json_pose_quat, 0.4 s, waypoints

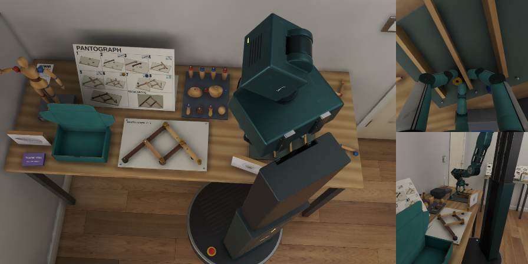R 148 -322 823, 0 0 -100, 100 8 0, 21, tips 0 -18 152, 18 10 151, -16 9 152. Base. Camera -245 355 2328, 36 -19 -92, -48 -88 0
{"arm": {"position": [0.148, -0.322, 0.823], "rotation": [0.002, 0.678, 0.735, 0.000], "gripper": 0.021, "thumb": [0.000, -0.018, 0.152], "index": [0.018, 0.010, 0.151], "middle": [-0.016, 0.009, 0.152]}, "base": [0.000, 0.000, 0.000]}

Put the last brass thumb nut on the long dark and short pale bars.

{"arm": {"position": [0.149, -0.324, 0.824], "gripper": 0.006, "thumb": [0.000, -0.013, 0.150], "index": [0.014, 0.008, 0.150], "middle": [-0.009, 0.006, 0.149]}}
